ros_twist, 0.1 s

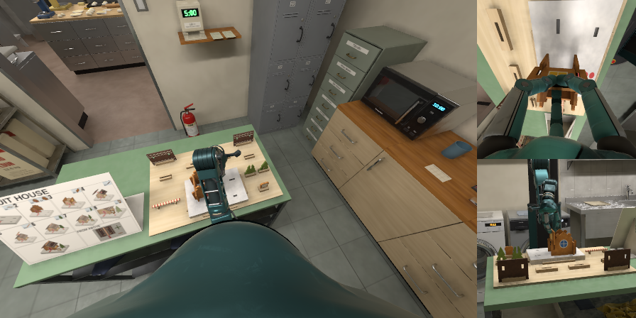R 469 92 161, 10 9 -99, -97 23 -8, 3, tips 0 -8 152, 6 4 152, -13 8 153. Base. Camera 103 -1 759, 59 -1 -81, -2 -100 0

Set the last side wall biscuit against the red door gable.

twist: {linear: {x: 0.001, y: 0.000, z: -0.022}, angular: {x: 0.00, y: 0.00, z: 0.00}}
gripper: {position: 0.000}
thumb: {thumb_x: 0.000, thumb_y: 0.000, thumb_z: 0.000}
index: {index_x: 0.000, index_y: 0.000, index_z: 0.000}
middle: {middle_x: 0.000, middle_y: 0.000, middle_z: 0.000}
cmd_vel: {linear: {x: 0.000, y: 0.000}, angular: {z: 0.00}}
